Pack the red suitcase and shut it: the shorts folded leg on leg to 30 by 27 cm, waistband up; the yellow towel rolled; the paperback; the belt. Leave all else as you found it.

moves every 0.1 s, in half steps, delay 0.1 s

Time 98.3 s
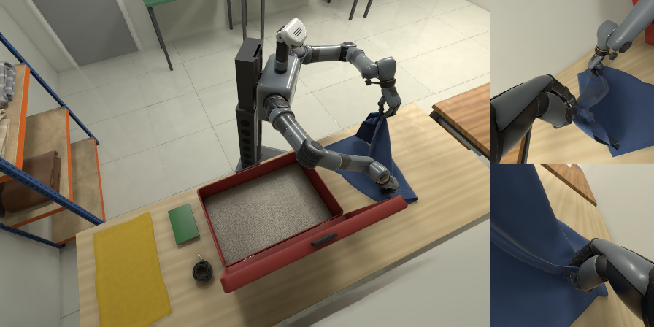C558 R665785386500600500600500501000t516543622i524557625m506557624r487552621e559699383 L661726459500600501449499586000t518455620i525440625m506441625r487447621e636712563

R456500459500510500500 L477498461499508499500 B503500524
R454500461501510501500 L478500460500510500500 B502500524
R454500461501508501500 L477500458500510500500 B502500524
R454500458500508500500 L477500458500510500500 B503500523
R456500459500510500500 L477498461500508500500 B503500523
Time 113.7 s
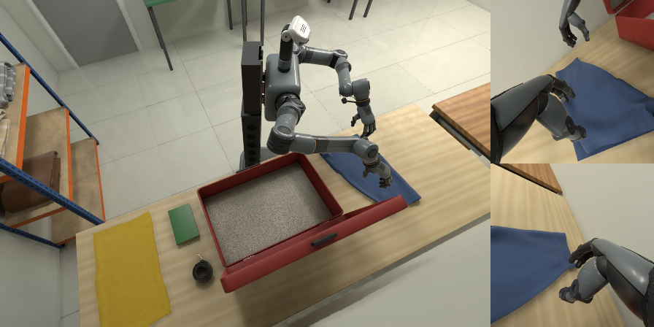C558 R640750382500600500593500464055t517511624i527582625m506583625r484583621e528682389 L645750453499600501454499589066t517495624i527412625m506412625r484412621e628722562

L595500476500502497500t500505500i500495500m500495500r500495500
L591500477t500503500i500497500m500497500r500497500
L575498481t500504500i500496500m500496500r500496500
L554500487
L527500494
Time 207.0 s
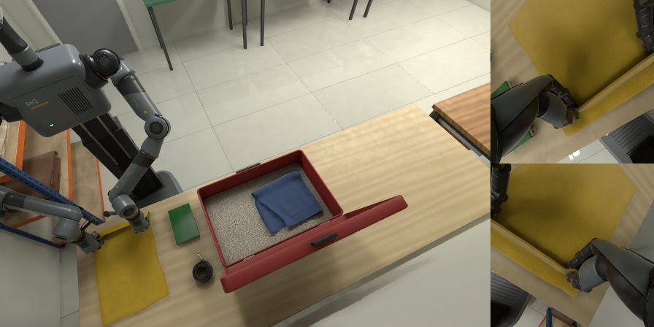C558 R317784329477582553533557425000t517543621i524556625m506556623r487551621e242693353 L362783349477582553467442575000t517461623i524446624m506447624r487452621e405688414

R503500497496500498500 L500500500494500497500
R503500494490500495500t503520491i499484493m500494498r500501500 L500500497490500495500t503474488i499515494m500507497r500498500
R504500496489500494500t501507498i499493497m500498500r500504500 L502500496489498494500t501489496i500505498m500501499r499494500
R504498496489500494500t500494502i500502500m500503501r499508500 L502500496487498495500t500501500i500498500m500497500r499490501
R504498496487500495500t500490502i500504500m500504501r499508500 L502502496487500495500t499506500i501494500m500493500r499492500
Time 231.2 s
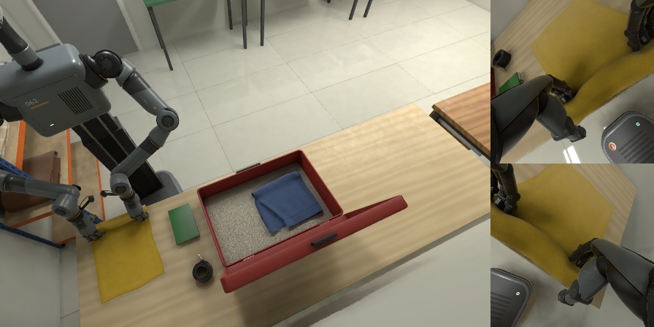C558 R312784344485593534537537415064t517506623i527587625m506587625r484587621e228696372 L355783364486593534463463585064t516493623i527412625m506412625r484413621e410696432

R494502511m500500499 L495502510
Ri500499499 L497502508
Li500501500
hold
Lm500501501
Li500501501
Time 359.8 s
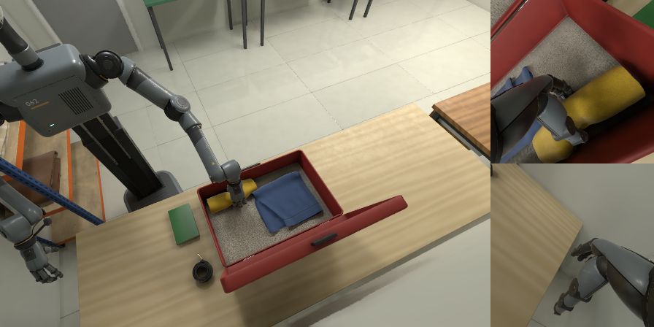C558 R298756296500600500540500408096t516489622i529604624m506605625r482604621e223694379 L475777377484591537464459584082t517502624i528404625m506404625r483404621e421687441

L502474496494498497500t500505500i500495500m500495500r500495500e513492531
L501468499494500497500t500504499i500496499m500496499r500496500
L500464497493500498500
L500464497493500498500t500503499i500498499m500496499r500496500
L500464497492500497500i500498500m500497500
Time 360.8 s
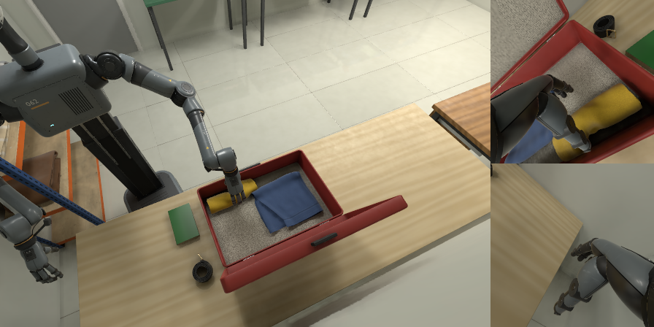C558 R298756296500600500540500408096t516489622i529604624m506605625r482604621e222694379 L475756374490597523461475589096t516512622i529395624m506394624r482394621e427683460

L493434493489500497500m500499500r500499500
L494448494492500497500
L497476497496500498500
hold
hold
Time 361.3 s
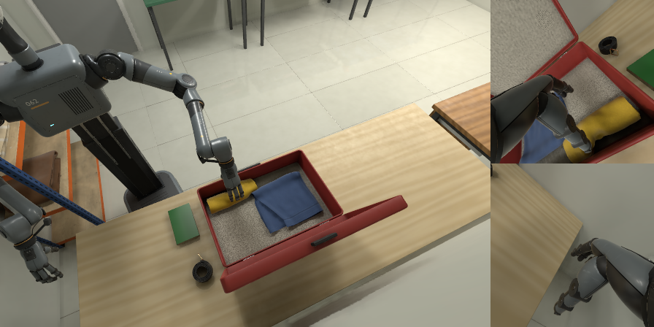C558 R298756296500600500540500408096t516489622i529604624m506605625r482604621e222694379 L474744372493599516461483590096t517512622i529395624m506393624r482393621e428680465

hold
hold
R508492503499496499500 L490492507499498499500
R520484506499492499500 L478484512496498498500
R531472512497490497500 L468474519492496497500
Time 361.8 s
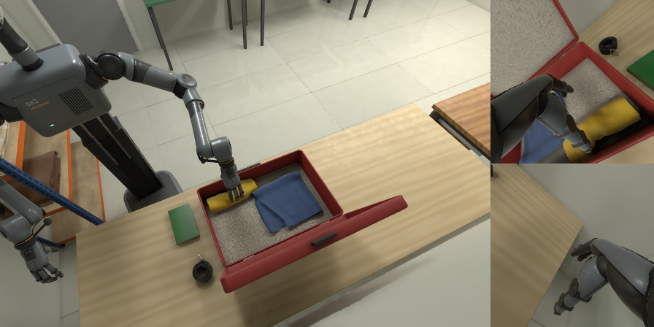C558 R299756296501600500542499409096t516489622i529604624m506605625r482604621e222694378 L473743373494599515460484590096t517512622i529395624m506393624r482393621e427680469

R538466517496486498500 L460468522492494497500
R541464517494484497500 L456466523490494495500
R541464517494484497500e498490483 L454468521490496495500
R541464519494484497500 L453472520492496497500
R540466522497484497500 L451474519492494497500
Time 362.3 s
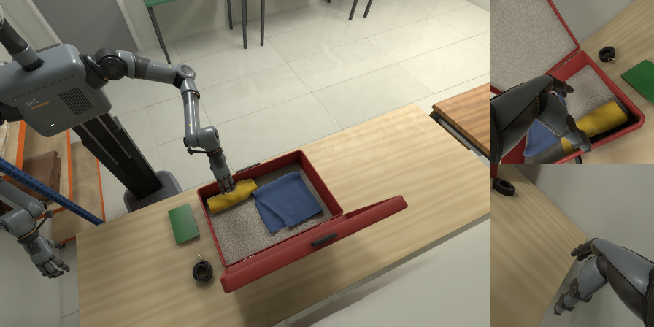C558 R311745301503600495555494417096t516489622i529604624m506605625r482604621e222692375 L460734379497600505455494589096t517513622i529395624m506393624r482393621e423678483

R539466524497484497500 L451478516490494495500e482494542
R540466525496484496500 L451482516490496495500
R540468528496484496500t500499500i500501500r500501500 L451484516493498496500
R539470529497484497500 L450488514493500496500
R536470529497486497500r500501500 L449488510492500497500
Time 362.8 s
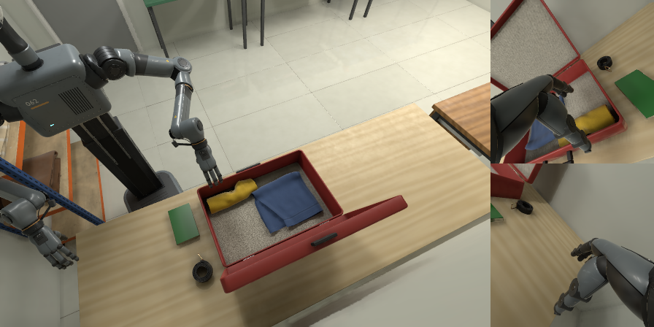C558 R321737307507599492565490425096t516488622i529605624m506605625r482605621e223691372 L449729382502600498452503588096t517513622i529395624m506393624r482393621e418678494

R535470531496486496500t501499500i500501500m500501500r500501500 L447490509492500497500
R536470532496484496500 L449490510493500496500
R536470535497484497500m500501500r500501500 L447490509493500496500
R534472536499486496500 L446494507492500497500
R533474535499486496500 L448496506492500497500
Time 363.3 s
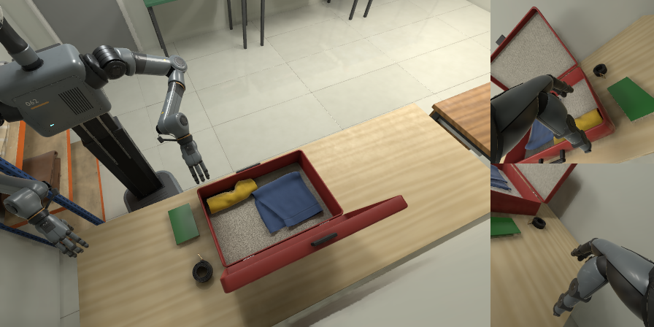C558 R331729315511599490575485435096t517488622i529604624m506606625r482607621e224691370 L435726384506599490452512587096t517513622i529395624m506393624r482393621e409682501

R528478529497488497500 L457498505493500496500
R519484523497492497500 L469498502
R511492512 L482500501499502499500
hold
L500502500500500500500
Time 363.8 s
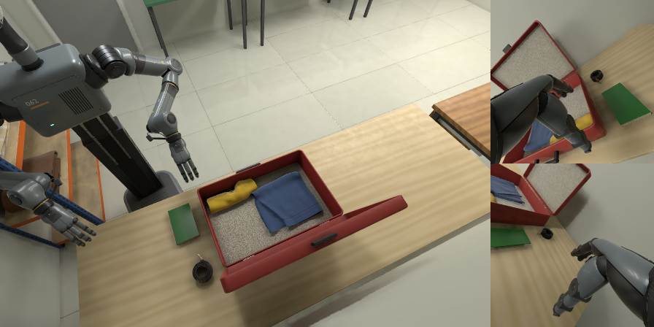C558 R336725321514598489579482441096t517487622i529604624m506606625r482607621e225692369 L426725385508599485453517587096t517513622i529395624m506393624r482393621e404685503

hold
hold
R499500501500498500500 B500500504
B500500511
B501500521
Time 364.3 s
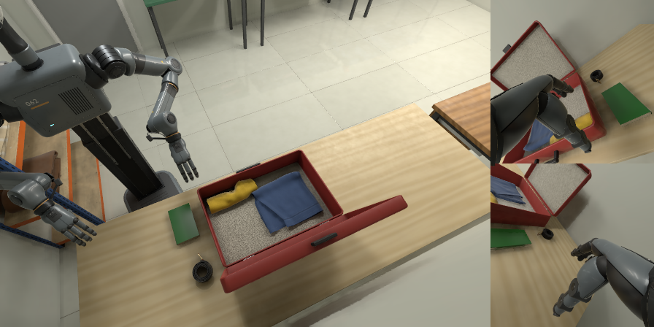C558 R338725321515598490580482443096t517487622i529604624m506606625r482607621e226692368 L427725386509599485452517586096t517513622i529395624m506393624r482393621e404685504

L501500501 B501500530
R503500500 B502500537
B502500544
L501500501 B502500551
B502500558
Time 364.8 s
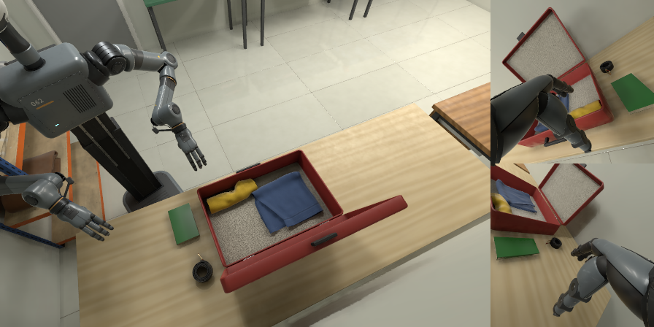C558 R358725327516598493588482457096t517487622i529604624m506606625r482607621e238692356 L435725406511599487438517577096t517513622i529395624m506393624r482393621e394685517

R501498501 B503500563
B503500568
L501500501 B503500573
B503500577
B503500580
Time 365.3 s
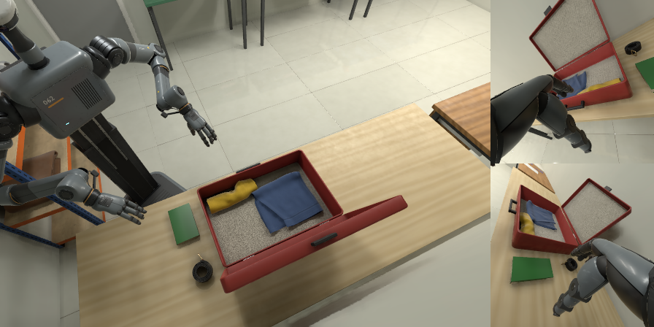C558 R388725343517598497597482481096t517487622i529604624m506606625r482607621e264692340 L442725440514599490420517558096t517513622i529395624m506393624r482393621e373685535

B503500582
B504500585
R501500501 B504500586
B503500585
R500500500 B503500583
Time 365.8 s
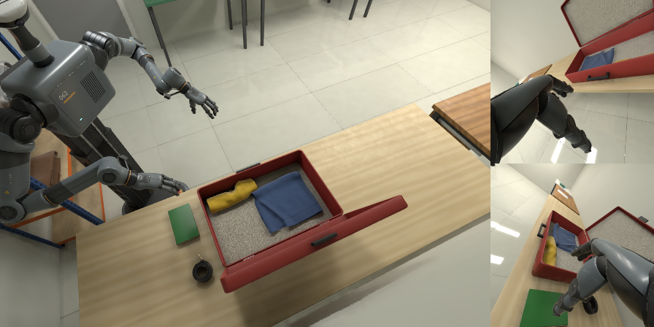C558 R414725368517598502598483509096t517487622i529604624m506606625r482607621e299692330 L438725476516599494407517533096t517513622i529395624m506393624r482393621e343685549

B504500581
B504500579
B503500576
L500500500 B503500571
B503500565
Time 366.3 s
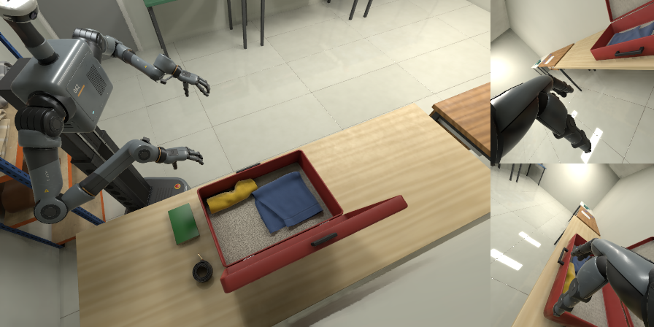C558 R433725403516598507591482539096t517487622i529604624m506606625r482607621e332692331 L423725513517599500401517503096t517513622i529395624m506393624r482393621e313684553

B503500559
R499500499 B502500553
B502500546
L500500497 B502500538
R500500497 B501500530
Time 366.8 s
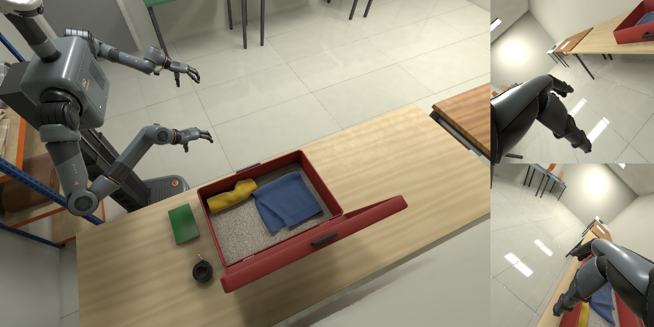C558 R439725424515598510582482554096t517487622i529604624m506606625r482607621e354692336 L410725531517599503402517486096t517513622i529395624m506393624r482393621e292685551

L501500499 B501500522
B501500514
R500500497 L501498499
B504500501
B512500499
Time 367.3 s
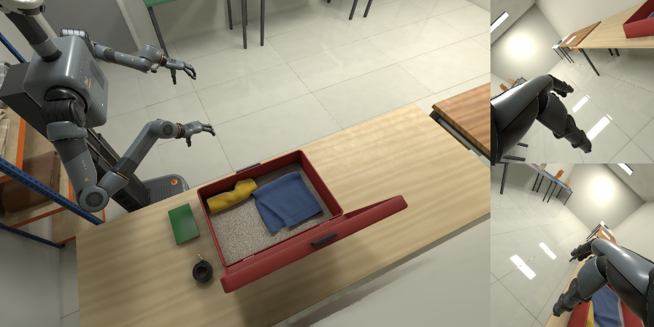C558 R440725428514598510580482557096t517487622i529604624m506606625r482607621e359692338 L407725534517599503403517483096t517513622i529395624m506393624r482393621e288685550

B523500500
L507504502 B532500500
B541500501
B548500500
B555500500
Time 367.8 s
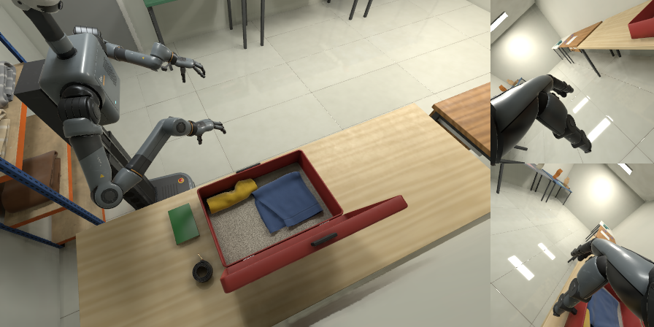C558 R458725433514598510580482557096t517487622i529604624m506606625r482607621e377692342 L425725538517599503403517483096t517513622i529395624m506393624r482393621e306685555

R500500500 B561500500
B565500500
B568500500
B570500500
B570500500
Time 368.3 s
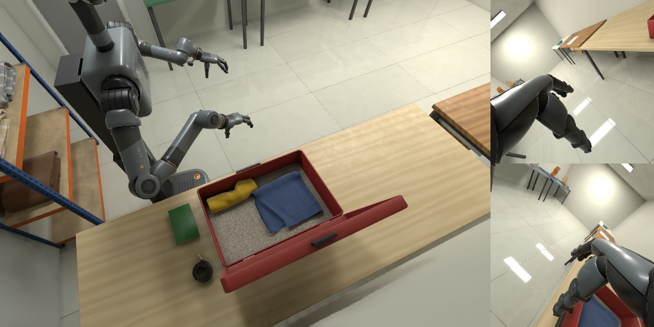C558 R495725442514598510581482557096t517487622i529604624m506606625r482607621e411692351 L463725548517599503403517483096t517513622i529395624m506393624r482393621e341685564

B568500499
B565500499
B560500499
B554500500
B548500500
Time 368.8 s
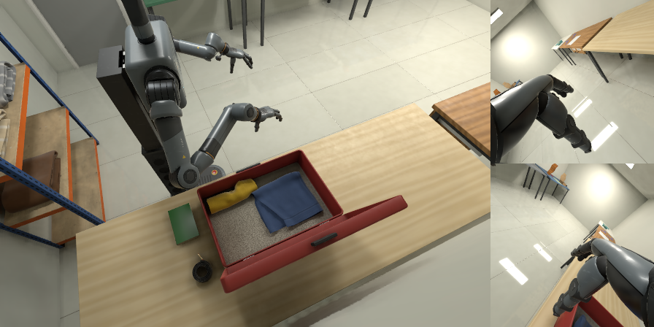C558 R525725450514598510581483556096t517487622i529604624m506606625r482607621e443692359 L493725555516599503403517483096t517513622i529395624m506393624r482393621e374685572

B540500500
B532500500
B522500500
B512500500
B504500498
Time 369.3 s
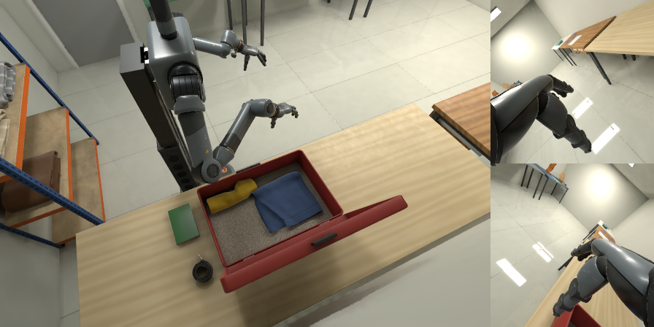C558 R540725454514599510581483557096t517487622i529604624m506606625r482607621e458692363 L508726559516599503403516483096t517513622i529395624m506393624r482393621e388685576

B500500493
B500500485
B502500477
R504502499 B503500470
L507502499 B503500463
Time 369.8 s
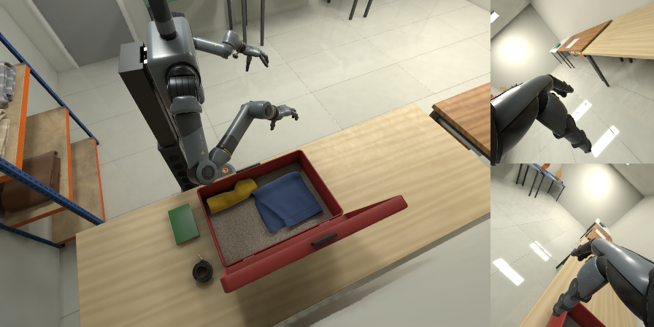C558 R539725445515598509584482551096t517487622i529604624m506606625r482607621e453692361 L515725552517599502402517490096t517513622i529395624m506393624r482393621e395685577

B504500456
R497498497500502500500 B504500450
B505500444
L499500499 B505500439
B506500434
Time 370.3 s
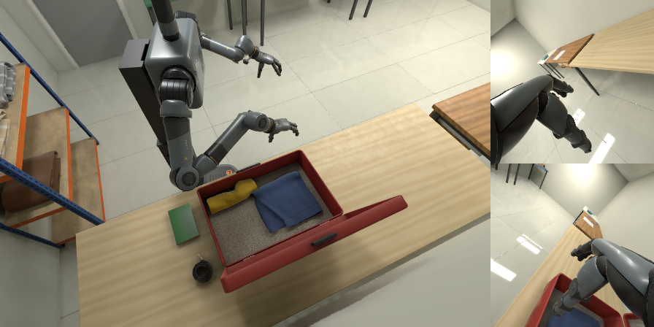C558 R535725423516598506592483534096t517487622i529604624m506606625r482607621e434692356 L531725533517599499402517508096t517513622i529395624m506393624r482393621e420685579

B506500430
L501500499 B507500424
R499500499 B507500421
B507500418
B507500417
